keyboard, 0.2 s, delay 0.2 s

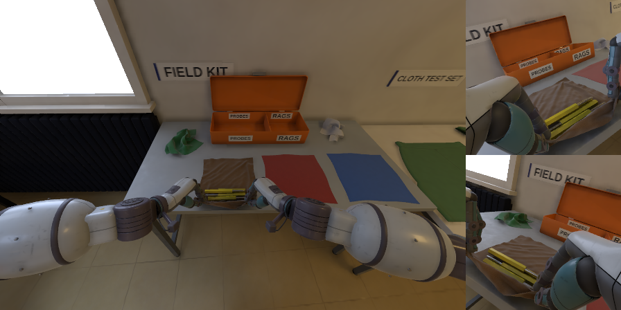R 69 571 328, -37 91 18, -22 -27 94, 0, tips 22 51 153, 31 66 156, 6 61 154. L -121 571 327, 37 91 18, -21 27 -94, 0, tips 15 -51 154, 26 -65 155, 6 -66 155. Base. Head 0 45. Camera 1446, 0 71 71, 100 0 0

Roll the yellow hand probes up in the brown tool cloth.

R> r1 w6 k5 L> r1 w6 k5
